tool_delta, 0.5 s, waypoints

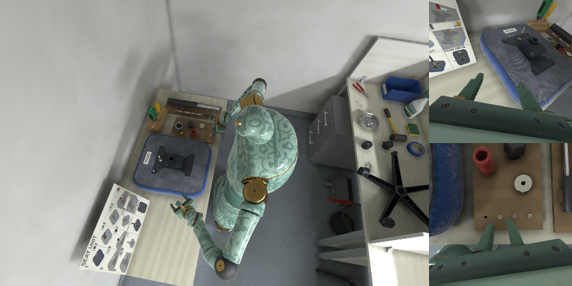R 52 1478 871, -38 93 0, 0 0 100, 28. L -151 1331 331, -50 64 58, 76 1 65, 72. Base. Camera 1517, 4 88 47, 100 -4 0

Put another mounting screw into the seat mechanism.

R511499529500500500500 L500500500 B500500500
